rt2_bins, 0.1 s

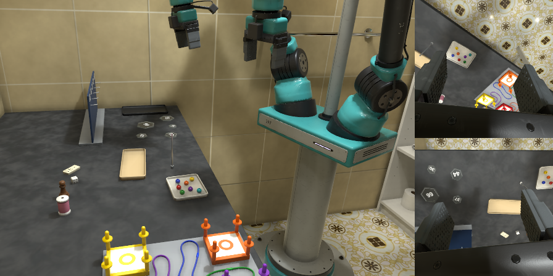R 563 -158 353, -14 13 -98, 15 98 11, 83. L 535 167 358, -8 -4 -100, -11 99 -3, 83. Camera 1158 819 516, -53 -75 -40, -83 56 4

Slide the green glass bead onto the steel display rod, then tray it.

0 133 131 124 135 136 120 41 135 127 119 128 133 134 38
